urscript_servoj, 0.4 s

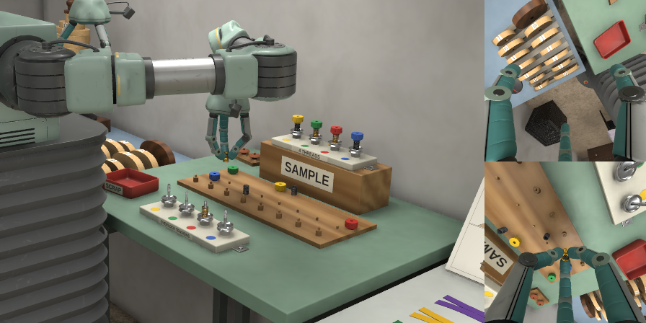R joints 92 31 -90 101 -124 111 94, 499 -130 106, 1 0 -100, -50 87 0, 7, tips 0 -12 146, 11 6 146, -10 6 146. L joints 121 51 -94 120 -104 120 -60, 382 232 260, 0 0 -100, 0 -100 0, 142, tips 0 82 147, 71 -41 147, -71 -41 147. Torso joints 299. Base. Camera -494 -1268 559, 64 70 -30, 75 -66 4
servoj([1.6139, 0.5449, -1.5646, 1.7574, -2.1677, 1.9375, 1.6352]) # right
rq_move(242) # right
set_thumb([0.000, -0.012, 0.146]) # right
set_index([0.011, 0.006, 0.146]) # right
set_middle([-0.010, 0.006, 0.146]) # right
servoj([2.1084, 0.8858, -1.6476, 2.0996, -1.8167, 2.0876, -1.0499]) # left
rq_move(0) # left
set_thumb([0.000, 0.082, 0.147]) # left
set_index([0.071, -0.041, 0.147]) # left
set_middle([-0.071, -0.041, 0.147]) # left
set_torso([0.299])
set_base([0.000, 0.000, 0.0000])

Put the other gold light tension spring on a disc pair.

servoj([1.5913, 0.7451, -1.5142, 2.1935, -2.1699, 1.9823, 1.8494]) # right
rq_move(255) # right
set_thumb([0.000, 0.000, 0.140]) # right
set_index([-0.006, -0.002, 0.136]) # right
set_middle([0.006, -0.003, 0.136]) # right
set_base([0.000, 0.000, 0.0001])
